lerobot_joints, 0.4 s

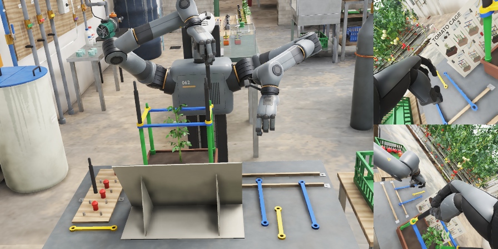R joints 120 57 -54 112 103 -88 60, 414 55 498, 6 3 -100, 85 52 7, 4, tips 17 35 123, 24 54 124, 6 58 124, -14 43 56. L joints 131 96 -122 127 87 -52 46, 558 247 262, 0 0 -100, -98 18 0, 14, tips 17 -25 108, 26 -68 109, 6 -44 75, -13 -41 67. Torso joints 456. Base. Camera 1913 137 910, -91 -11 -40, -9 99 -8
{"right_j1.pos": 119.8, "right_j2.pos": 56.8, "right_j3.pos": -54.1, "right_j4.pos": 111.6, "right_j5.pos": 102.5, "right_j6.pos": -88.0, "right_j7.pos": 59.6, "right_grip.pos": 5, "right_thumb_x.pos": 17.0, "right_thumb_y.pos": 35.3, "right_thumb_z.pos": 122.7, "right_index_x.pos": 24.1, "right_index_y.pos": 53.9, "right_index_z.pos": 123.9, "right_middle_x.pos": 5.6, "right_middle_y.pos": 58.3, "right_middle_z.pos": 124.4, "right_ring_x.pos": -13.6, "right_ring_y.pos": 42.9, "right_ring_z.pos": 56.1, "left_j1.pos": 131.2, "left_j2.pos": 95.8, "left_j3.pos": -121.7, "left_j4.pos": 126.5, "left_j5.pos": 87.0, "left_j6.pos": -51.5, "left_j7.pos": 46.3, "left_grip.pos": 15, "left_thumb_x.pos": 17.2, "left_thumb_y.pos": -25.1, "left_thumb_z.pos": 107.7, "left_index_x.pos": 25.9, "left_index_y.pos": -67.6, "left_index_z.pos": 108.8, "left_middle_x.pos": 5.6, "left_middle_y.pos": -43.7, "left_middle_z.pos": 75.0, "left_ring_x.pos": -13.1, "left_ring_y.pos": -40.5, "left_ring_z.pos": 66.5, "t1.pos": 456.1, "forward.pos": 0.0, "left.pos": 0.0, "turn_left.pos": 0.0}

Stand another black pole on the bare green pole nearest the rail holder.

{"right_j1.pos": 118.1, "right_j2.pos": 57.5, "right_j3.pos": -54.4, "right_j4.pos": 114.7, "right_j5.pos": 101.2, "right_j6.pos": -86.4, "right_j7.pos": 61.2, "right_grip.pos": 0, "right_thumb_x.pos": 20.4, "right_thumb_y.pos": 62.1, "right_thumb_z.pos": 110.4, "right_index_x.pos": 23.1, "right_index_y.pos": 40.1, "right_index_z.pos": 117.1, "right_middle_x.pos": 5.6, "right_middle_y.pos": 42.8, "right_middle_z.pos": 116.4, "right_ring_x.pos": -13.4, "right_ring_y.pos": 42.5, "right_ring_z.pos": 56.4, "left_j1.pos": 131.2, "left_j2.pos": 95.9, "left_j3.pos": -121.7, "left_j4.pos": 126.5, "left_j5.pos": 87.1, "left_j6.pos": -51.5, "left_j7.pos": 46.2, "left_grip.pos": 15, "left_thumb_x.pos": 17.3, "left_thumb_y.pos": -24.5, "left_thumb_z.pos": 107.5, "left_index_x.pos": 26.0, "left_index_y.pos": -67.8, "left_index_z.pos": 109.4, "left_middle_x.pos": 5.6, "left_middle_y.pos": -43.7, "left_middle_z.pos": 75.1, "left_ring_x.pos": -13.3, "left_ring_y.pos": -40.5, "left_ring_z.pos": 66.1, "t1.pos": 456.1, "forward.pos": 0.0, "left.pos": 0.0, "turn_left.pos": 0.0}
